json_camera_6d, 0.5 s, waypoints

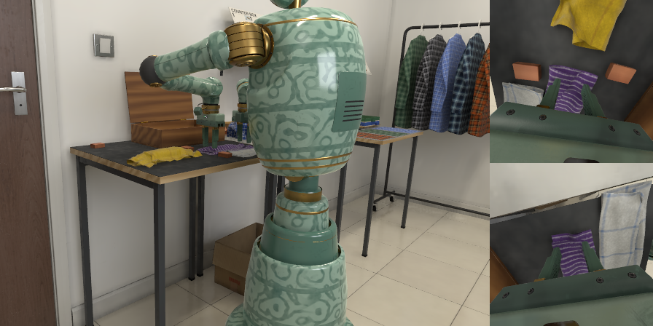R -2 -100 1621, -3 98 21, 75 17 -64, 41. L -135 -73 1473, -4 98 22, -75 -17 64, 41. Base. Camera 1094, 4 -97 -22
{"right": {"position": [-0.002, -0.100, 1.621], "rotation": [0.657, -0.140, 0.740, 0.753, 0.166, -0.637], "gripper": 0.041}, "left": {"position": [-0.135, -0.073, 1.473], "rotation": [-0.665, 0.137, -0.734, -0.746, -0.172, 0.643], "gripper": 0.041}, "base": [0.000, 0.000, 0.000]}

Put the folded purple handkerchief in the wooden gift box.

{"right": {"position": [-0.004, -0.081, 1.625], "rotation": [0.657, -0.139, 0.741, 0.753, 0.168, -0.636], "gripper": 0.041}, "left": {"position": [-0.135, -0.054, 1.478], "rotation": [-0.665, 0.137, -0.735, -0.746, -0.173, 0.643], "gripper": 0.041}, "base": [0.000, 0.000, 0.000]}
